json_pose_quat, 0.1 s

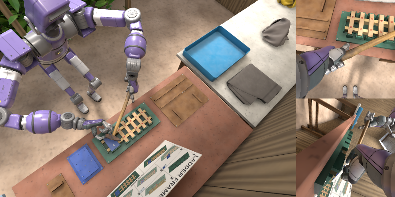R 664 -171 855, 98 -12 -15, 13 99 4, 7, tips 17 32 107, 18 63 108, 6 43 74, -10 41 66. L 542 76 845, -44 -51 -74, -72 -30 63, 0, tips 65 -96 78, 22 -38 62, 5 -41 52, -12 -41 47. Base. Camera 902 -226 1770, -23 37 -90, 75 65 8
{"right": {"position": [0.664, -0.171, 0.855], "rotation": [0.651, 0.062, 0.756, -0.026], "gripper": 0.007, "thumb": [0.017, 0.032, 0.107], "index": [0.018, 0.063, 0.108], "middle": [0.006, 0.043, 0.074], "ring": [-0.010, 0.041, 0.066]}, "left": {"position": [0.542, 0.076, 0.845], "rotation": [0.355, 0.802, -0.476, -0.065], "gripper": 0.000, "thumb": [0.065, -0.096, 0.078], "index": [0.022, -0.038, 0.062], "middle": [0.005, -0.041, 0.052], "ring": [-0.012, -0.041, 0.047]}, "base": [0.000, 0.000, 0.000]}

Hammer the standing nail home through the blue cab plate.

{"right": {"position": [0.648, -0.169, 0.875], "rotation": [0.652, 0.062, 0.755, -0.026], "thumb": [0.017, 0.031, 0.107]}, "left": {"position": [0.542, 0.076, 0.846], "rotation": [0.353, 0.803, -0.476, -0.065], "thumb": [0.065, -0.096, 0.079], "index": [0.022, -0.039, 0.058], "middle": [0.005, -0.045, 0.052], "ring": [-0.012, -0.042, 0.046]}}
